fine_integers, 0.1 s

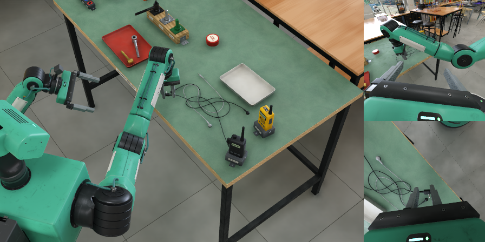R 763 -185 939, 0 -9 -100, -34 94 -8, 29. L 542 18 1124, 27 -86 -43, -95 -18 -24, 110. Camera -493 -654 2446, 59 20 -78, 28 -96 -3
76330,-18487,93928,5307,-30743,1381,2908,54169,1777,112408,16496,-15920,12758,11000

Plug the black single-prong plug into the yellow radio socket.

76300,-22203,95075,6897,-28781,3353,2150,54194,1729,112385,16499,-15935,12757,11000
